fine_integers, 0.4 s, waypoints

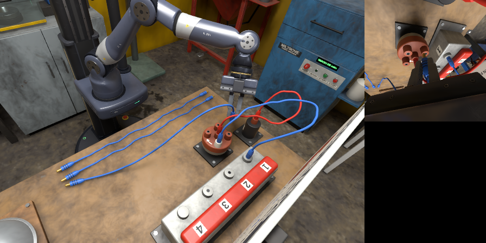R 654 181 167, 36 -41 -84, 85 52 11, 14. Base. Camera 886 -295 661, -47 48 -74, 66 75 7
65440,18091,16660,13041,22337,-2394,1438,0,0,0

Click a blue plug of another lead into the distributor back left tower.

67436,15759,15239,12639,22636,-3999,41,-7,4,1
